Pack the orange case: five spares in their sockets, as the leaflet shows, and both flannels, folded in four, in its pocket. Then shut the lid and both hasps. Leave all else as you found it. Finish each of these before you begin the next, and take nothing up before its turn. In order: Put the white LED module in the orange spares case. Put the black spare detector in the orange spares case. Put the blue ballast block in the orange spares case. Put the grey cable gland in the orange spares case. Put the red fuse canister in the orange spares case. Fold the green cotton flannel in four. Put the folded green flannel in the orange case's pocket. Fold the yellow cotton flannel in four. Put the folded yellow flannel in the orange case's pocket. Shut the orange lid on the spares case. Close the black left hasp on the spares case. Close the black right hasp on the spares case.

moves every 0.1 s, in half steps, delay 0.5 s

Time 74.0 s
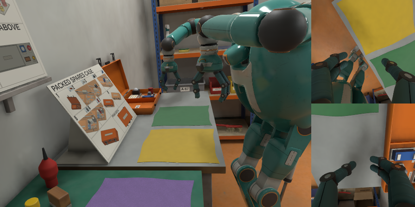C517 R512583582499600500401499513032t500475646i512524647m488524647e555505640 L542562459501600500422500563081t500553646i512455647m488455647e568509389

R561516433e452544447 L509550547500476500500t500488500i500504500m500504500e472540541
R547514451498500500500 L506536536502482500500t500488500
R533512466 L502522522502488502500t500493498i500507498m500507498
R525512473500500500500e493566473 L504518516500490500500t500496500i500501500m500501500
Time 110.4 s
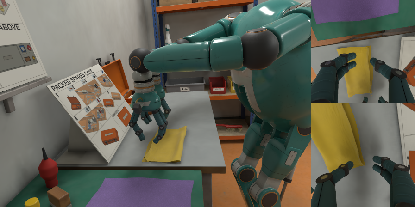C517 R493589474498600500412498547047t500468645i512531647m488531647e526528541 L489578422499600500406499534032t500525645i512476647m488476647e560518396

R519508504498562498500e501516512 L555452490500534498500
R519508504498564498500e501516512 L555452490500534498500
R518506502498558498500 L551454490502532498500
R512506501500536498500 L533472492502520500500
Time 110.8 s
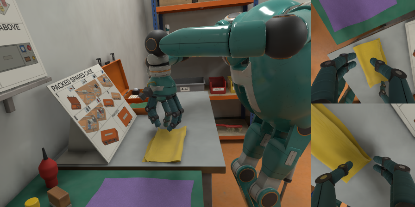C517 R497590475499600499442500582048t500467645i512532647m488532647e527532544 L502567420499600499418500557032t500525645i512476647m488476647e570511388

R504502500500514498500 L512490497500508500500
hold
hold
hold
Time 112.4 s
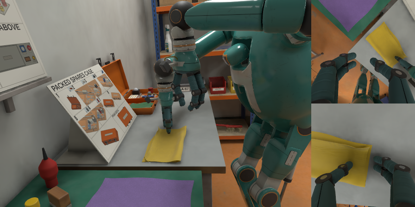C517 R504597476500600498499502600048t500467645i512532647m488532647e529540548 L518553417500600500443500582032t500525645i512476647m488476647e583502381

R500504500
R500506500
hold
hold
R500504496t500505500i500495500m500495500
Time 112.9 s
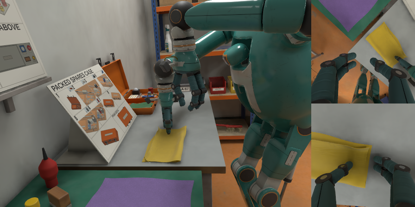C517 R504597476499600498500502600048t500467645i512532647m488532647e529540548 L518553417500600500443500582032t500525645i512476647m488476647e583502381

R499504488
R496504484
R498504486t500505500i500495500m500495500
R499502492t500505500m500496500
R499502492t500505500i500495500m500496500
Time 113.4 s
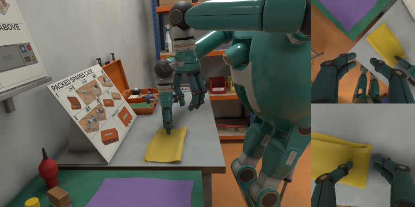C517 R504598476500600498500502600048t500467645i512532646m488532646e529540547 L518553417500600500443500582032t500525645i512476647m488476647e583502381

R497504492t500505500i500496500m500496500
R499504492t500505500i500496500m500496500
R499504492t500505500i500496500m500496500
R499504492t500505500i500496500m500496500
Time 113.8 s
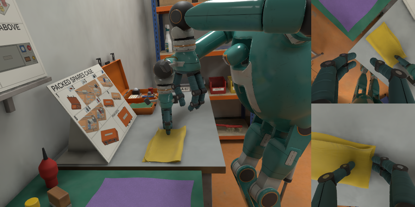C517 R504598473500600498500502600037t500473645i512527646m488528646e530540545 L518553417500600500443500582032t500525645i512476647m488476647e583502381

R499504492t500504500i500496500m500496500
R499504492t500504500i500496500
R497504492t500504500i500496500m500496500
R497504494t500504501i500496501m500496501
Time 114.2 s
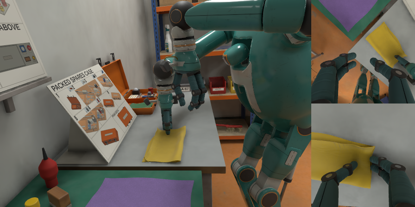C517 R503598472499600498500502600027t500479645i512523646m488524646e530539543 L518553417500600500443500582032t500525645i512476647m488476647e583502381

R499504494t500504501i500496501
R499504494t500504500i500496500m500496500
R499506492t500505500i500494500m500495500
R499504492t500505500i500494500m500495500
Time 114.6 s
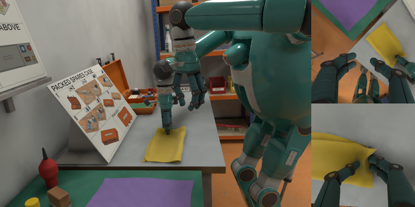C517 R503598471500600498500502600018t500485645i512519646m488521646e530539541 L518553417500600500443500582032t500525645i512476647m488476647e583502381

Rt500504500m500495500
Rt500505500i500494500m500495500
Rt500506500i500493500m500494500
Rt500501499i500492499m500494499
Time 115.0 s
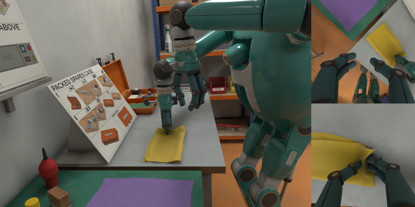C517 R503598469499600498500502600009t500490645i512514647m488517646e531538540 L519553417500600500443500582032t500525645i512476647m488476647e583502381

Ri500497499m500492499
Ri500497498m500491498
Rm500492499
R500506498t500502499m500492499
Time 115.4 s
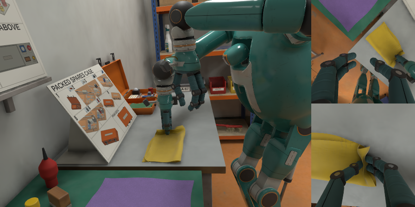C517 R503597469499600498500502600003t500493646i512512648m488514647e531538539 L518553417500600500443500582032t500525645i512476647m488476647e583502381

Rm500492499
Rm500492498
R500488500t500506497i500495498m500494497
R500446500t500518491i500486494m500485493
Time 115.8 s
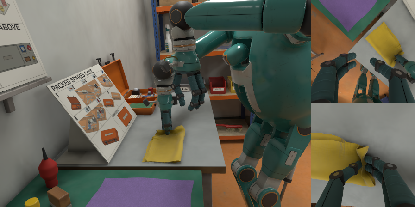C517 R503598469499600498500502600003t500490646i512511648m488510648e531538539 L518553417500600500443500582032t500525645i512476647m488476647e583502381

R500420500t500527484i500478489m500478487
R500448500t500531480i500475487m500474485
R502486500
hold
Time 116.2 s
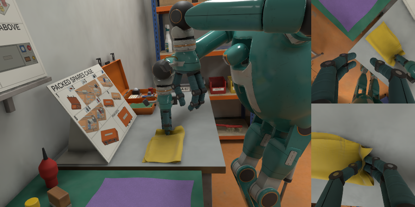C517 R503597469500600498500502600002t500490646i512511647m488507648e531538539 L518553417500600500443500582032t500525645i512476647m488476647e583502381

hold
R500502500
hold
R504492514500496500500
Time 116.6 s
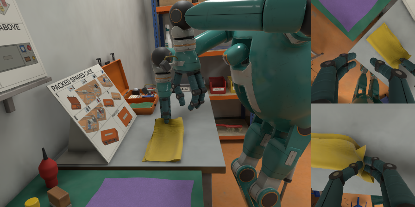C517 R503586468499600498500502600000t500491646i512509647m488507648e529533540 L518553417500600500443500582032t500525645i512476647m488476647e583502381

R509470549500486500500
R513450581500478500500e467500586
R514446593502476500500e470494592
R516448595502474500500e478492591
R516456593502474500500e480476595
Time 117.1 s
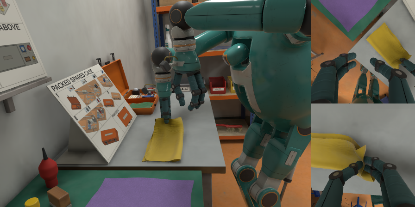C517 R503586469499600498500502600000t500491646i512509647m488507648e529533539 L518553417500600500443500582032t500525645i512476647m488476647e583502381

R517466597502474500500e479456603
R515478601502474498500e487460606
R515486603502474498500e498460609
R515490601502474498500e508464606
